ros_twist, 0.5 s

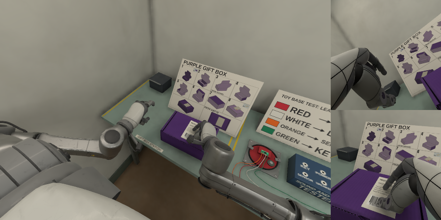R 523 156 103, 16 54 -83, 98 4 21, 10, tips 16 32 134, 16 69 136, 7 47 80, -11 44 71. L 474 357 169, 73 10 -67, -67 -6 -74, 35, tips 13 -16 134, 16 -86 135, 7 -47 80, -11 -44 71. Base. Head 33 46. Camera 121 46 659, 59 38 -72, 54 -84 0

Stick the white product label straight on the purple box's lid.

right_twist: {linear: {x: 0.012, y: 0.000, z: 0.027}, angular: {x: 0.00, y: 0.00, z: 0.00}}
right_gripper: {position: 0.020}
right_thumb: {thumb_x: -0.002, thumb_y: -0.004, thumb_z: 0.000}
right_index: {index_x: 0.000, index_y: 0.000, index_z: 0.000}
right_middle: {middle_x: 0.000, middle_y: 0.000, middle_z: 0.000}
right_ring: {ring_x: 0.000, ring_y: 0.000, ring_z: 0.000}
left_twist: {linear: {x: 0.000, y: 0.025, z: 0.005}, angular: {x: 0.00, y: 0.00, z: 0.00}}
left_gripper: {position: 0.034}
left_thumb: {thumb_x: 0.000, thumb_y: 0.000, thumb_z: 0.000}
left_index: {index_x: 0.000, index_y: 0.000, index_z: 0.000}
left_middle: {middle_x: 0.000, middle_y: 0.000, middle_z: 0.000}
left_ring: {ring_x: 0.000, ring_y: 0.000, ring_z: 0.000}
cmd_vel: {linear: {x: 0.000, y: 0.000}, angular: {z: 0.000}}
head: {pan: 0.00, tilt: 0.00}
